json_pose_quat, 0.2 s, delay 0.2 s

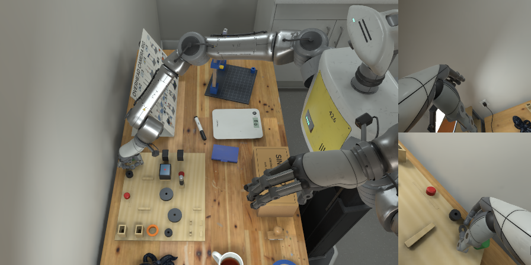R 736 -212 12, 0 0 -100, 99 10 0, 8, tips 17 34 122, 18 69 124, 7 47 80, -11 43 71. L 384 289 659, 49 3 -87, -87 -1 -49, 104, tips 9 10 133, 25 -112 135, 6 -113 135, -11 -113 131. Base. Camera 571 541 1229, -9 -58 -81, -99 16 0
{"right": {"position": [0.736, -0.212, 0.012], "rotation": [0.000, -0.670, -0.743, 0.002], "gripper": 0.008, "thumb": [0.017, 0.034, 0.122], "index": [0.018, 0.069, 0.124], "middle": [0.007, 0.047, 0.080], "ring": [-0.011, 0.043, 0.071]}, "left": {"position": [0.384, 0.289, 0.659], "rotation": [0.189, -0.691, 0.677, -0.169], "gripper": 0.104, "thumb": [0.009, 0.010, 0.133], "index": [0.025, -0.112, 0.135], "middle": [0.006, -0.113, 0.135], "ring": [-0.011, -0.113, 0.131]}, "base": [0.000, 0.000, 0.000]}

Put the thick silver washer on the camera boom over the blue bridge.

{"right": {"position": [0.735, -0.212, 0.011], "rotation": [0.001, -0.670, -0.743, 0.002], "gripper": 0.000, "thumb": [0.017, 0.039, 0.121], "index": [0.019, 0.062, 0.122], "middle": [0.007, 0.047, 0.078], "ring": [-0.011, 0.043, 0.069]}}
